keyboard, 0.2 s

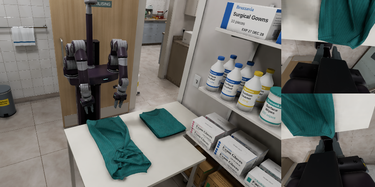R -301 869 1222, 8 99 15, -86 14 -49, 30. L -97 868 1321, -16 99 0, -86 -14 -49, 30. Base. Camera 1815, 5 48 87, 99 -10 0

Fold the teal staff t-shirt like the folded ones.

R> d9 f26 w16 i2 L> a14 f25 s2 j1
